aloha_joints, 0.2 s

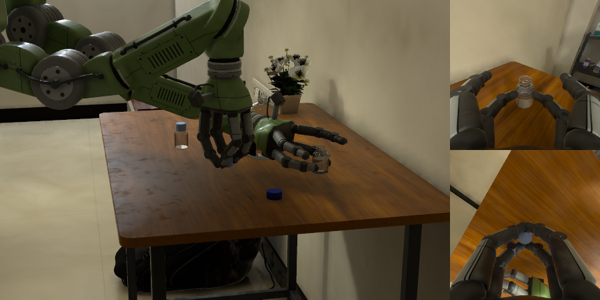R joints 16 -18 81 55 110 159 -37, 470 -311 92, 1 -1 -100, -65 76 -1, 0, tips 19 -4 146, 18 5 146, -18 4 146, -18 -5 146. L joints -30 19 40 16 107 -24 -9, 670 -250 66, 61 -77 -18, -78 -62 0, 114, tips 18 67 147, 18 -64 147, -18 -21 145, -18 21 144. Torso joints 604. Camera 215 -1587 481, 19 94 -28, 98 -20 -1
[-0.528, 0.331, 0.699, 0.279, 1.866, -0.427, -0.161, 0.91, 0.018, 0.067, 0.147, 0.018, -0.064, 0.147, -0.018, -0.021, 0.145, -0.018, 0.021, 0.144, 0.280, -0.316, 1.407, 0.962, 1.920, 2.777, -0.641, 0.00, 0.019, -0.004, 0.146, 0.018, 0.005, 0.146, -0.018, 0.004, 0.146, -0.018, -0.005, 0.146, 0.604]

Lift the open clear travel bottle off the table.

[-0.510, 0.168, 0.951, 0.225, 1.766, -0.471, -0.042, 0.91, 0.018, 0.067, 0.147, 0.018, -0.064, 0.147, -0.018, -0.006, 0.139, -0.018, 0.006, 0.139, 0.199, -0.162, 1.496, 0.727, 1.849, 2.857, -0.685, 0.00, 0.018, 0.024, 0.126, 0.018, -0.036, 0.114, -0.018, -0.035, 0.115, -0.018, 0.035, 0.115, 0.604]
